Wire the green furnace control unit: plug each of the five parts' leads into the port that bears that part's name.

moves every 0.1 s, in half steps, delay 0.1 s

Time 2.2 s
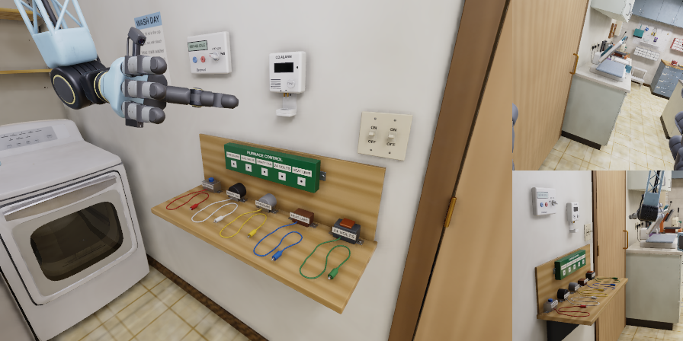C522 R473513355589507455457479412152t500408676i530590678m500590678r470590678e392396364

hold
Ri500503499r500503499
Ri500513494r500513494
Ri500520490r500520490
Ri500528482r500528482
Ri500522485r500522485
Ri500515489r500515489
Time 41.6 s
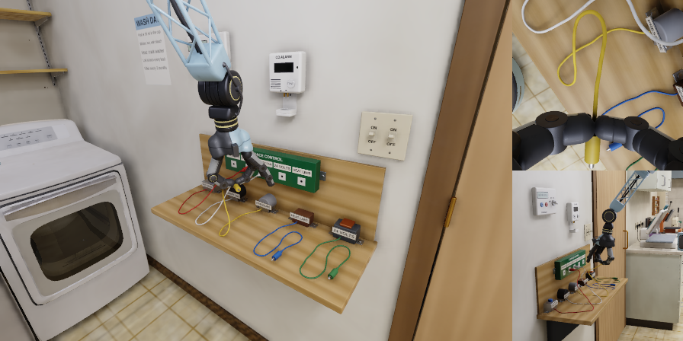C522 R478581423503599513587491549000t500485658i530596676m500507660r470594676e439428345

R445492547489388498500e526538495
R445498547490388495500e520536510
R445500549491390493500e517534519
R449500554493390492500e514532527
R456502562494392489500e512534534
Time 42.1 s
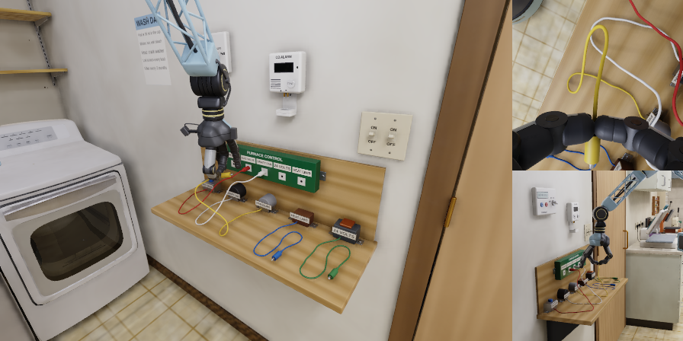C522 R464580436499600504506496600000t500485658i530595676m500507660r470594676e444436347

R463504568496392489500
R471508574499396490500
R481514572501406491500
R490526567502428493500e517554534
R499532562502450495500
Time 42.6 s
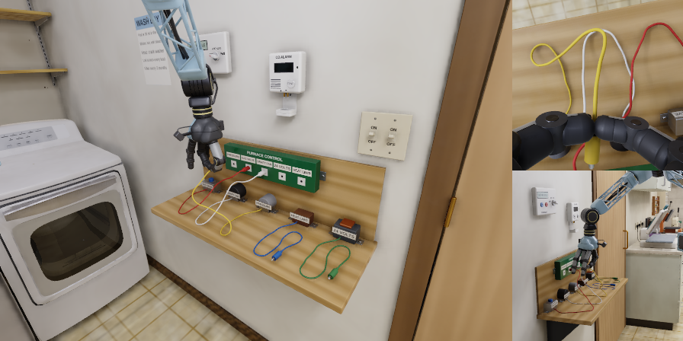C522 R458583453504600504429500571000t500485658i530595676m500507660r470594676e447448357

R509536554501472497500
R517534547
R522534537t500507496i500499501m500489493
R521532529t500506497m500490494
R517524519m500491495
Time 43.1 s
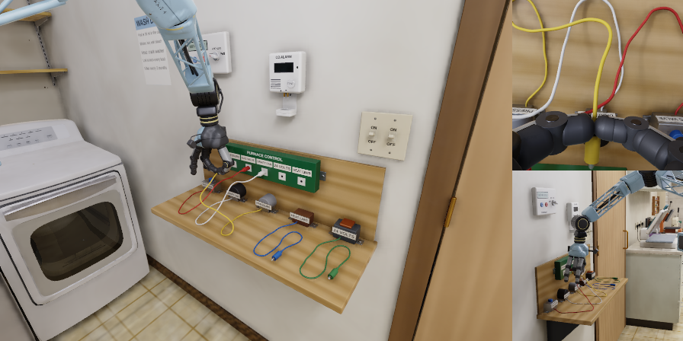C522 R461592465504600504421500561000t500485658i530595676m500507660r470594676e449460366

R511516513t500505498m500492496r500500501
Rt500504498m500494496
R503500501502500499500
Ri500501499m500493496
Rr500501499
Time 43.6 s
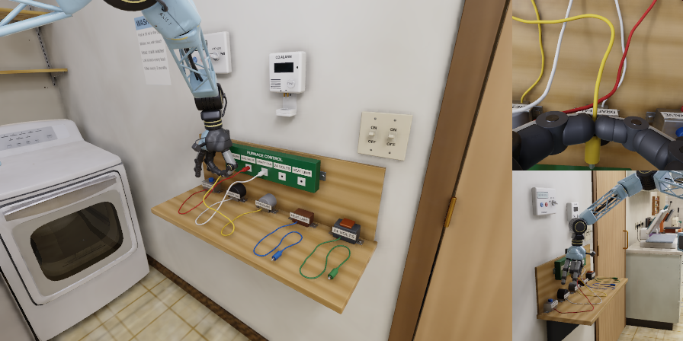C522 R463594467504600505421500561000t500485658i530594677m500507660r470594677e449462367

hold
hold
R501498502
R505496507
R508496512500498500500
R509496514
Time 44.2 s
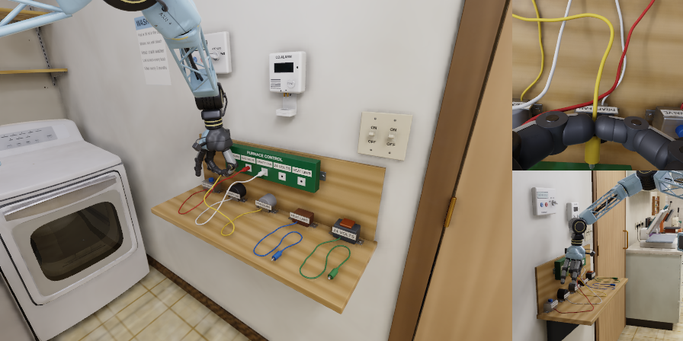C522 R464594468504600505421500561000t500485658i530595676m500507661r470595676e449462368

R510496516
R509494514
R508496512
R508496510
R505498507
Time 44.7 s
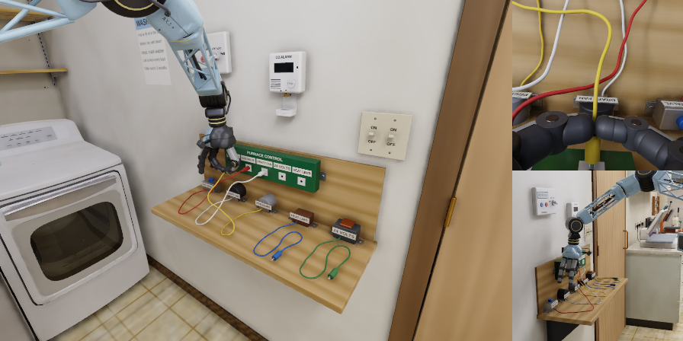C522 R466593471504600505420500561000t500485658i530595676m500507661r470595676e449464370

R502498506
R503496503
R503494503t500505497m500492495
R503488503t500506497m500491495
R501484504m500490494e501496496
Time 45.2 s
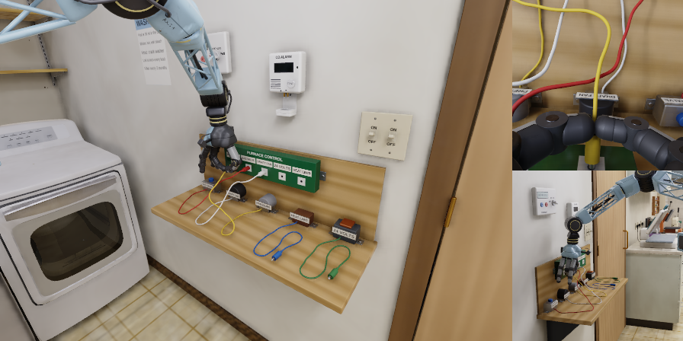C522 R466592472504600505420500561000t500485658i530595676m500507661r470595676e448464370

R503480503t500507496m500488493r500499500e502496493
R503484503t500508495m500487492
R504488505t500509495
Rm500486491
hold
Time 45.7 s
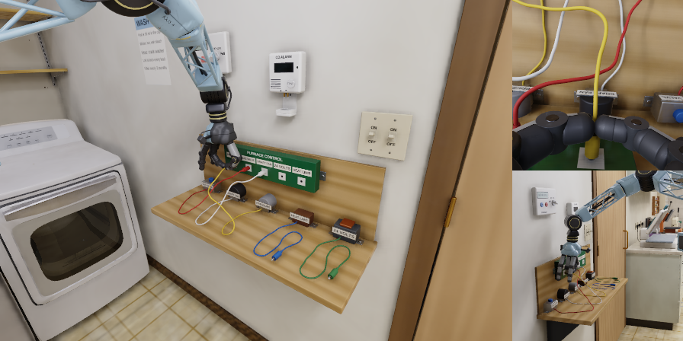C522 R466589472504600505420500561000t500485659i530595676m500507661r470594676e449464369

hold
R504496505505498496500
R507496508506494494500
R510496511510492492500
R514496514512490492500
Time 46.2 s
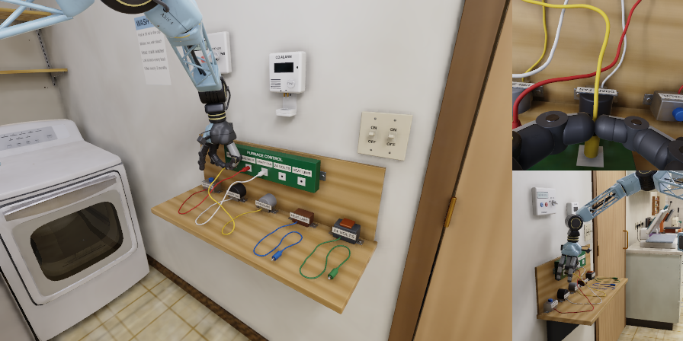C522 R467589473507599509419500558000t500485659i530595676m500507661r470594676e449462368

R514496516511492494500
R516496520509494495500
R516496522505496496500
R517496524
hold
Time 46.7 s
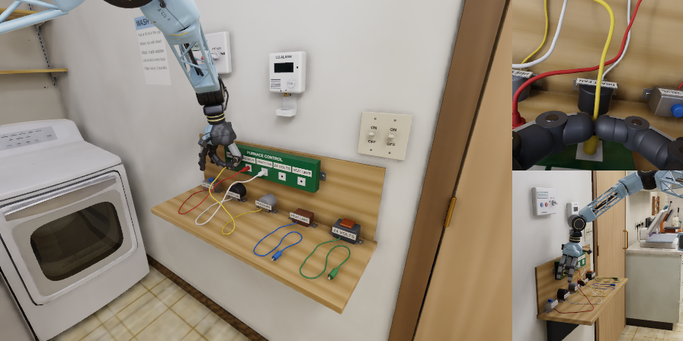C522 R467589473509599513416500555000t500485659i530595676m500507661r470594676e449461367

hold
R513496519
R508496512
R504496505
R500496500
hold
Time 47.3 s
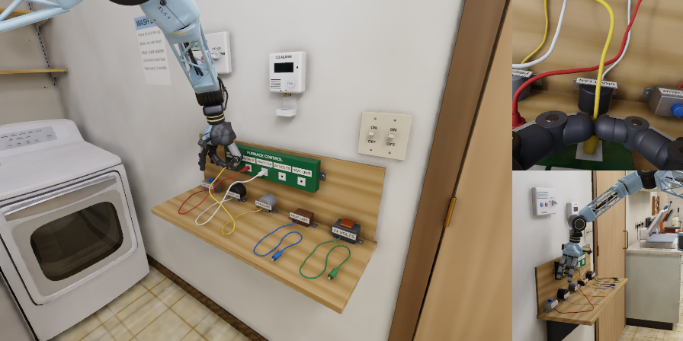C522 R467589473510599514416500555000t500485659i530595676m500507661r470594676e449460366

R498498501502498499500
hold
hold
R500498500503500497500m500486492r500501500
R500496500507500495500t500503496i500507497m500495495r500508497
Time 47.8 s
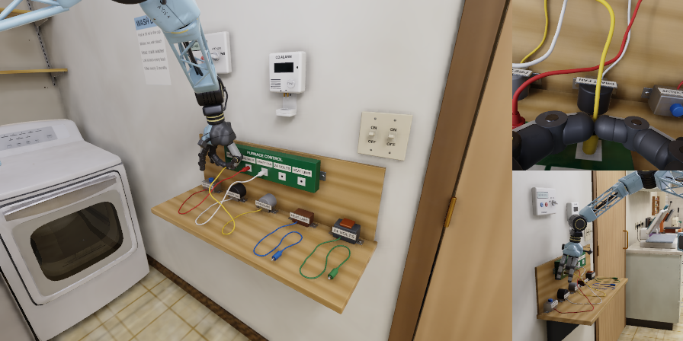C522 R467589473510598515416500554000t500485660i530595676m500507661r470594676e449459366

R497490497507500495500t500491499i500520489m500512499r500519490
R492482490t500482500i500523486m500524500r500523487
R479470471500502500500t500480501i500521485m500526501r500519487
R467464448498508505500t500486501i500513490m500517501r500514489e495454462
R460462419494526508500i500508494e491440450
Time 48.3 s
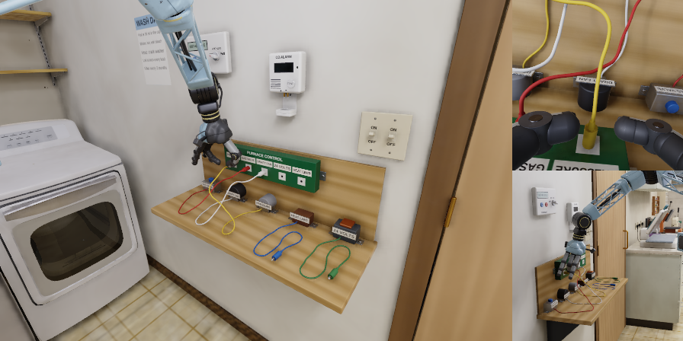C522 R463584468511598517417500556040t500467660i530621660m500530660r470620661e447451361

R464466398492548513500t500498500i500504497r500505496
R474476384493572515500t500500499
R486488378494592519500
R509496371495606521500i500501499e487452439
R532500374498612524500
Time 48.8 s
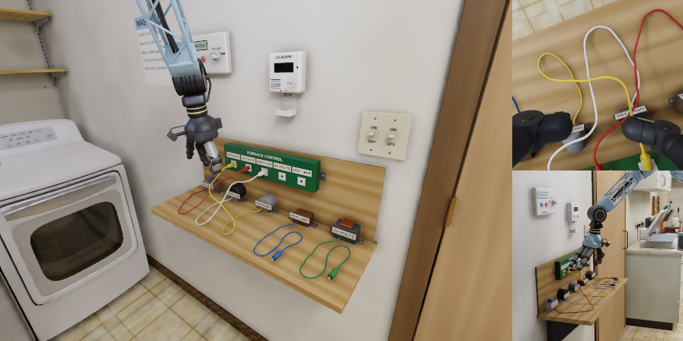C522 R458579439506600507469495595043t500466658i530623659m500532661r470625657e442434348

R558502388504616524500
R575500407507616521500
R585500423510614517500e504492441
R589500428512614515500e502492446
R591500427514614510500
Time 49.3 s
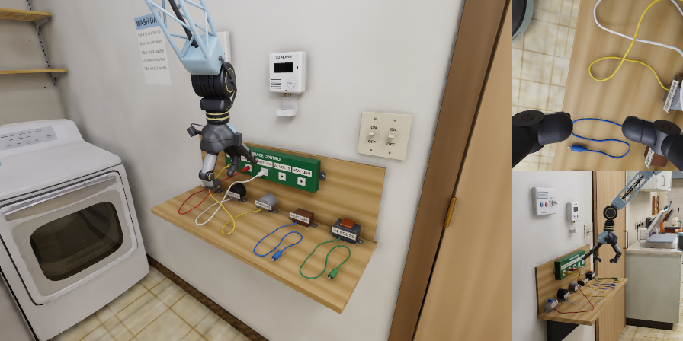C522 R476579416499599513565491575043t500466658i530623658m500532661r470625657e443430332

R589500428513614506500
R584508432509614501500
R583518434506614500500
R573538442504610499500
R564556452501604497500e491512594
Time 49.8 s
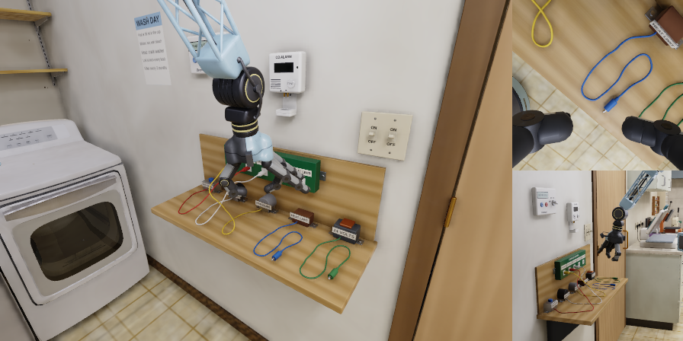C522 R498583399512598516598491483043t500466658i530623658m500532661r470625657e438425337

R549572465499588498500
R538580476497570499500
R524584485497544499500
R511586494497520497500
R503582501
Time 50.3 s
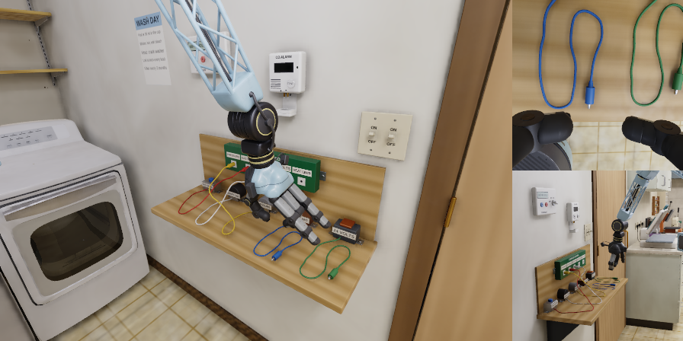C522 R508602393519598507575490435043t500466658i530623658m500532661r470625657e442437355

R499576504499500498500
R499558503
R498538501
R498516501
hold
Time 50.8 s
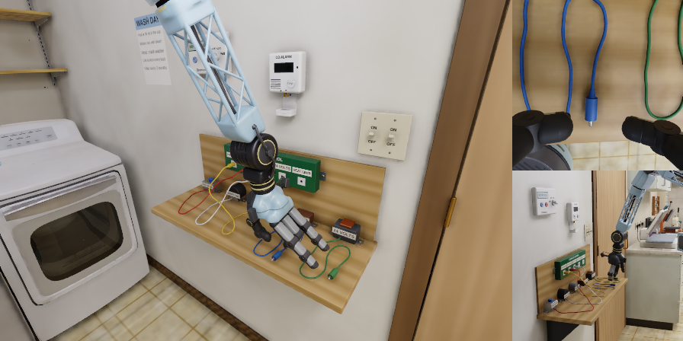C522 R508615393519598507575490435043t500466658i530623658m500532661r470625657e445447360

R500500500
hold
hold
R503506503t500504500m500497500
R506512506t500506500m500494500
R510524509
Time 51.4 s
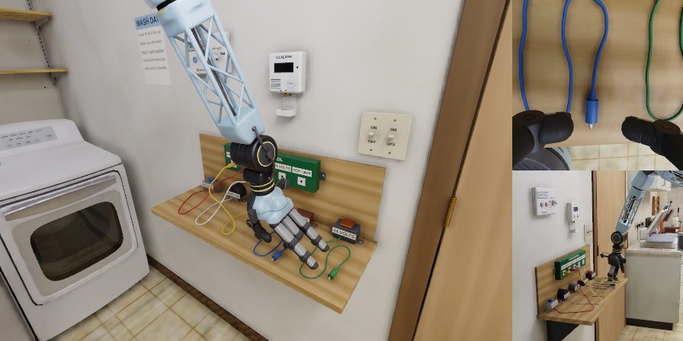C522 R508616394519598507575490435039t500468658i530623658m500530661r470625657e446448361

R511530513498500501500t500505500m500494500
R511534513m500494500
R514530514t500503500m500494500
R510526509500502500500m500494500
R506518506t500503499m500494499
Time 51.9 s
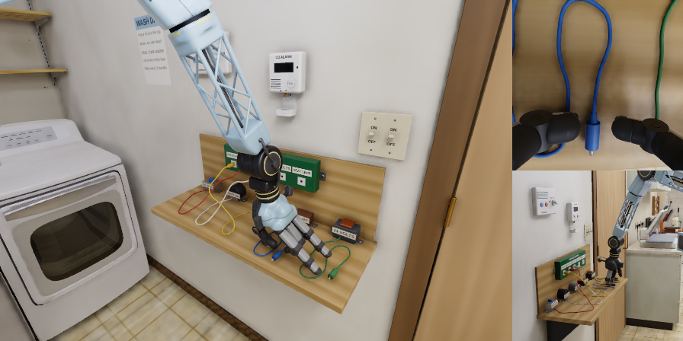C522 R511624397519598506575489435025t500473658i530623658m500521661r470625657e448456364

R501514502t500504499m500494499
R498508501t500504500m500495500
Rt500504500m500495500
Rt500504500m500495500
R502502499t500505500m500495500
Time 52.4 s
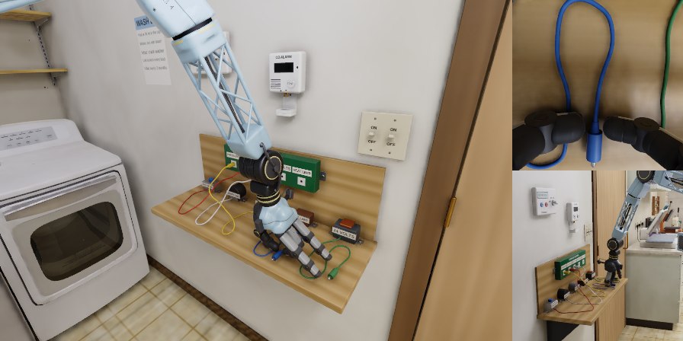C522 R511626398519598506575490434013t500478658i530623658m500514660r470625657e448457365

Rt500505500m500495500
Rt500505500m500495500
Rt500505500m500495500
Rt500505500m500495500
Rt500505500m500495500
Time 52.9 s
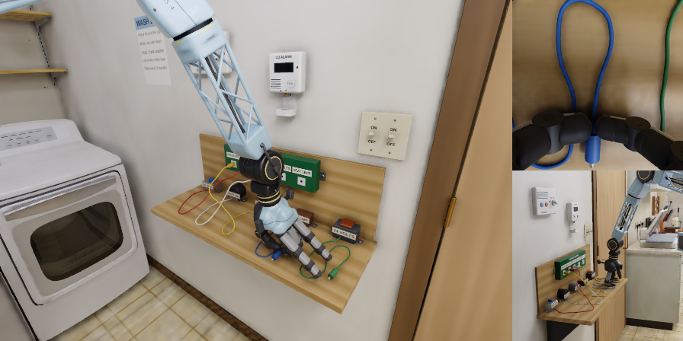C522 R511626398519598506575490434000t500483658i530623658m500507660r470625657e448458365

Rt500503498i500501499m500495497
Rt500504498i500499500m500494497r500498502
Ri500499501r500497503
Rt500504498i500499501m500493496
Rr500497503
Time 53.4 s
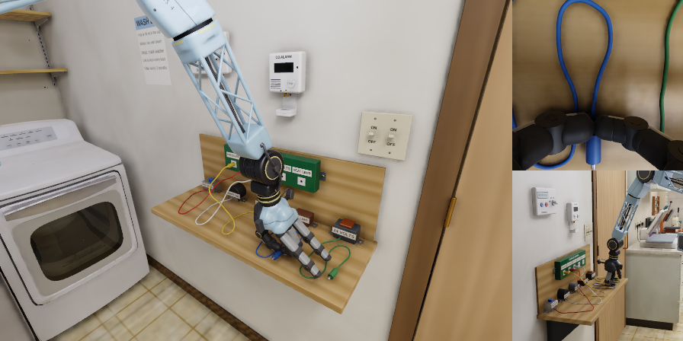C522 R512626398519598506575489434000t500485658i530620661m500506661r470623659e448458365

R499498498t500505497i500499500m500492495r500497502
R499490498i500498501m500491495r500497503
R499474498t500506497i500498502m500490494r500497502
R498454501i500492506r500498502e490462484
R497432497500496500500t500505497m500491495r500495504
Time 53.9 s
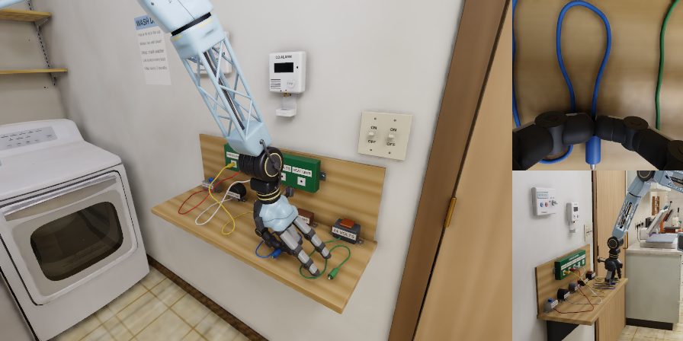C522 R511621397519598506575489435000t500485658i530618663m500506661r470617664e447454364

R496416495500490500500i500492506m500492495r500492506
R497402492500474500500i500492505
R494396494499452503500t500506497i500492505m500490494
R495400493497434503500i500493504m500489494r500497502
R496410495497422503500t500507496i500493504m500488493r500497502
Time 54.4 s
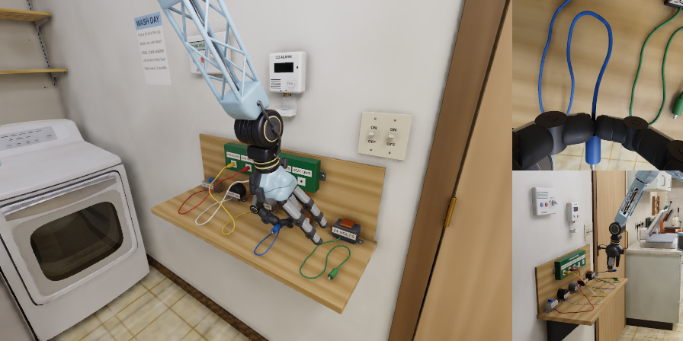C522 R510597396516598510591489460000t500485658i530605672m500506661r470609670e444437347

R496420501497416503500t500508496m500487492e513486376
R497432503495410504500t500509495i500495502m500486491e517504388
R497444503493406505500
R496462506493404505500i500497501
R494478508490400501500i500496502
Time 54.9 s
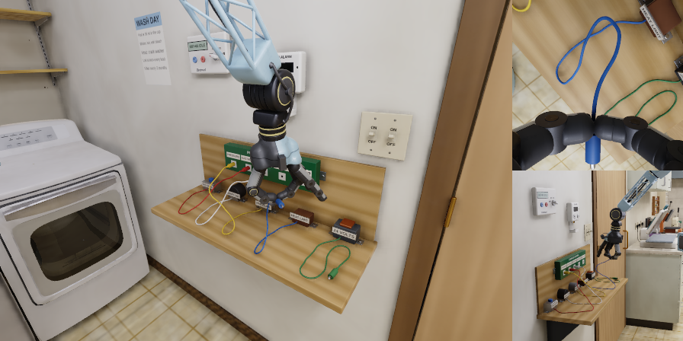C522 R508581397504599513592491537000t500485658i530598675m500506661r470607671e447436324

R492492507489398500500
R492496507490396497500e523540475
R492500507490394495500e522540477
R495500510491392493500
R498502518493392492500
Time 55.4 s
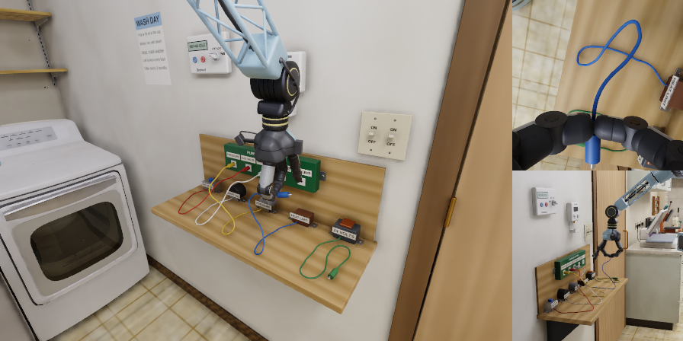C522 R506580399499600505525496597000t500485658i530595677m500506661r470607671e452445318

R503502527495394491500
R510502533497398491500e515534501
R517506536499402490500e518542502
R521514541501408491500e521550505
R524524544502424493500e522554513
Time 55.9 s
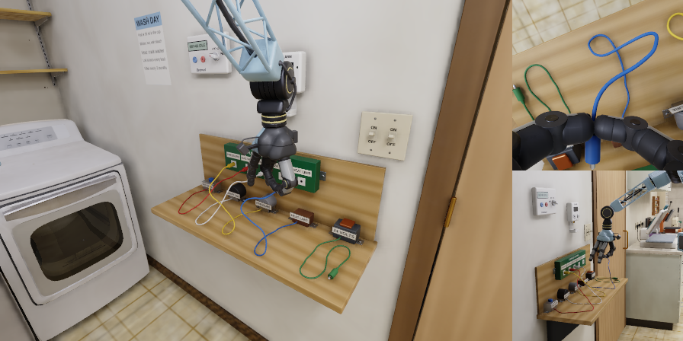C522 R509582407503600503440499580000t500485658i530594677m500506661r470607671e457455318

R528530548502444495500e521556524
R529536545501468496500e518554532
R533536544e515550541
R529536541
R525532534t500508496m500487492
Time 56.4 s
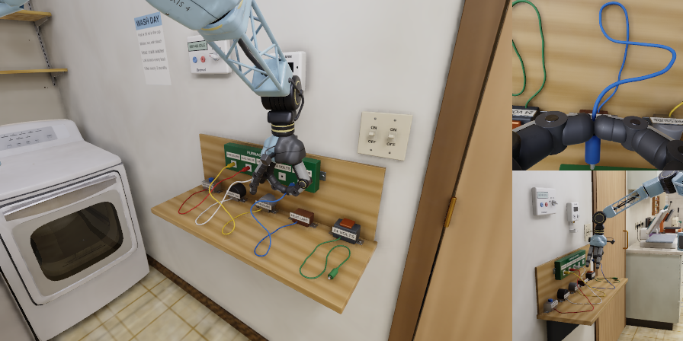C522 R517590419504600505421500561000t500485658i530594677m500506661r470607671e461469327

R517526524t500509495m500486491
R513516512t500508496m500487492
R506508506t500506497i500499500m500491495r500499500
Rt500504498m500493496
Ri500500499r500499500
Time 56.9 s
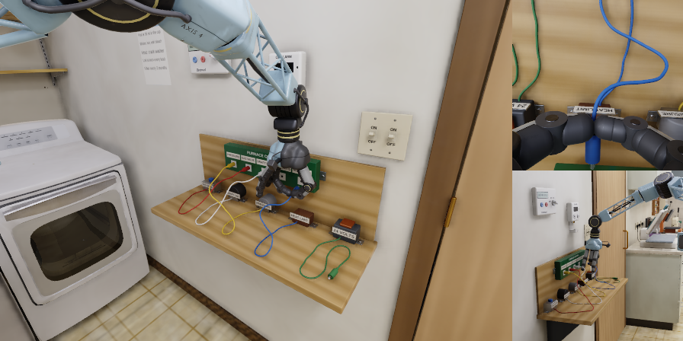C522 R520594422505600505421501561000t500485658i530593677m500506661r470605672e462473332

Ri500501499r500496502
R500500500500498500500r500495503
hold
Ri500501500r500496502
R500498500
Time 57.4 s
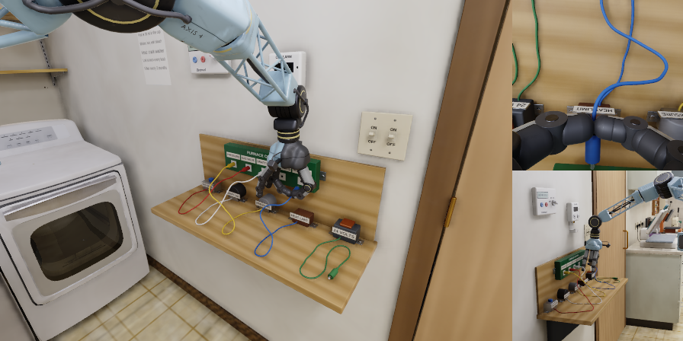C522 R520594423505600505420501561000t500485658i530595676m500506661r470599675e462474332

R501498502
R503496508
R505496513r500498500
R507494514503500501500
R509494514
R509494514r500499501
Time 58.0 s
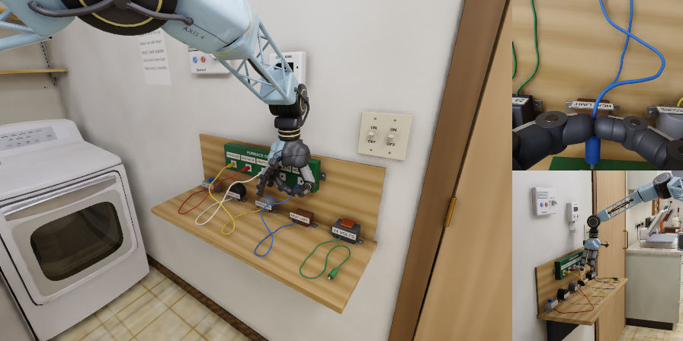C522 R521593425504600506420500561000t500485658i530595676m500506661r470596675e462475333

R507496513
R506498511
R506498504
R505498502
R503496503
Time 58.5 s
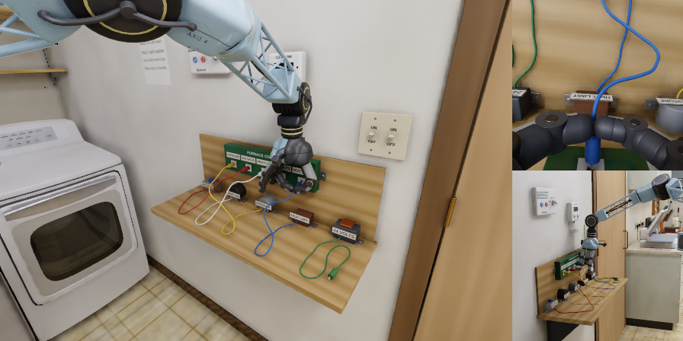C522 R523593427504600506420499561000t500485658i530595676m500506661r470596676e462476336

R501492504
R501486502t500505497m500491495
R501482502t500506496m500490494
R501480504t500507496m500489493r500499500
R500482506t500508495m500487492
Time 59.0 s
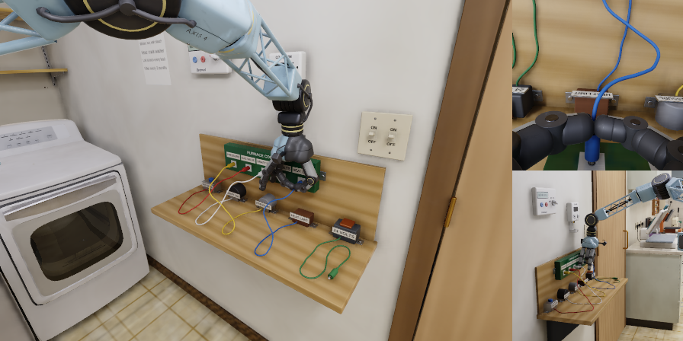C522 R523591428504600506420500561000t500485659i530595676m500506661r470596676e461474336

Rt500509495m500486491
R501492504m500485491
hold
hold
R504496505503498497500
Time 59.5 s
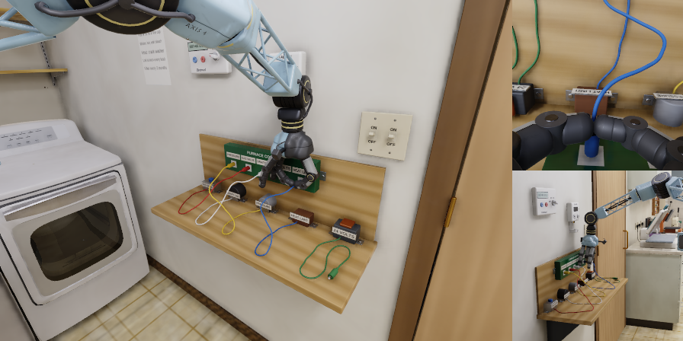C522 R523589428504600506420500561000t500484659i530595676m500506662r470595676e461474336

R505498509507496495500
R508498512510492492500
R510498516510490492500
R510496517510490492500
R514494521510492492500
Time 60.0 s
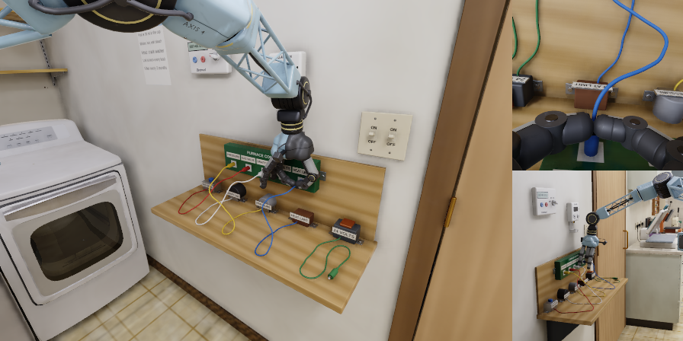C522 R524589429507599511417500556000t500484659i530595676m500506662r470595676e461473333

R516494522507496495500
R517494524
R518494526
R517494524e502514506
R511494519e501506502
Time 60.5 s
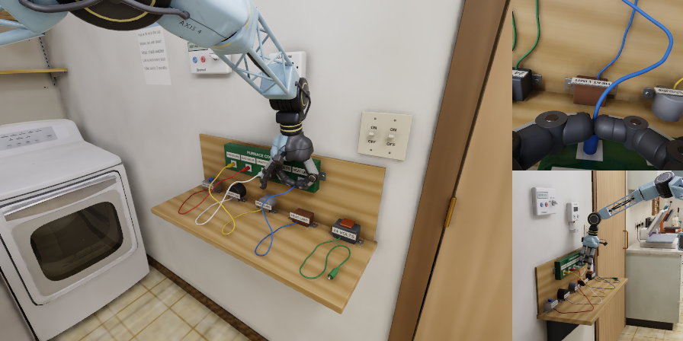C522 R524589429509599513417500555000t500485659i530595676m500507662r470595676e462474332

R507494514e500500500
R503494508e498492494
R499494503e500498489
R498494501e500496494
hold
